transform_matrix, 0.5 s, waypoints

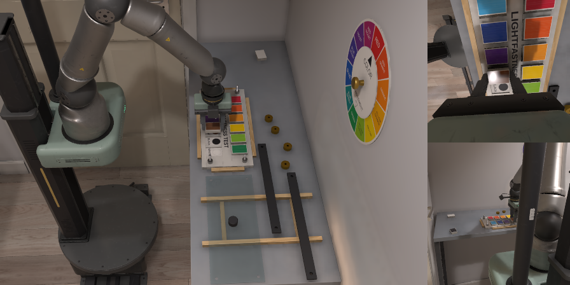R 441 -28 38, 0 0 -100, 100 0 0, 47. Base. Camera 406 -1027 1103, 3 66 -75, 100 -4 0
matrix: -0.002 1.000 0.000 0.441 1.000 0.002 0.002 -0.028 0.002 0.000 -1.000 0.038; gripper: 0.047
base: 0.000 0.000 0.000

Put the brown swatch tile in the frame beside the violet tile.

matrix: -0.002 1.000 0.001 0.441 1.000 0.002 0.000 -0.028 0.000 0.001 -1.000 0.027; gripper: 0.037
